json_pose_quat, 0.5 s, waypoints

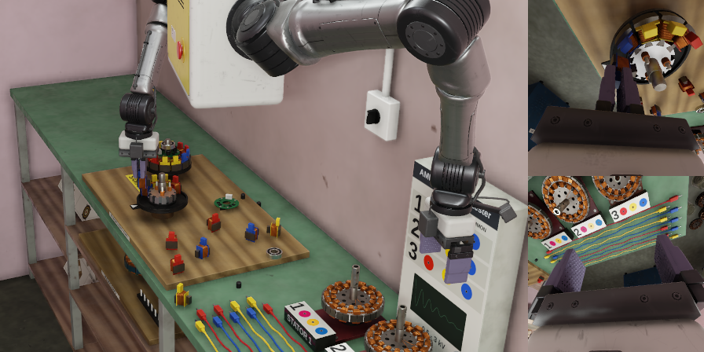R 301 -447 1135, 0 0 -100, 0 -100 0, 94. L -121 434 941, 0 0 -100, 96 -28 0, 7. Base. Camera -350 -1648 1893, 24 88 -42, 97 -24 4
{"right": {"position": [0.301, -0.447, 1.135], "rotation": [0.000, -1.000, 0.000, 0.000], "gripper": 0.094}, "left": {"position": [-0.121, 0.434, 0.941], "rotation": [0.001, 0.801, 0.598, 0.002], "gripper": 0.007}, "base": [0.000, 0.000, 0.000]}

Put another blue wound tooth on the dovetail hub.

{"left": {"position": [-0.121, 0.434, 0.929], "rotation": [-0.001, 0.799, 0.601, 0.003], "gripper": 0.000}}
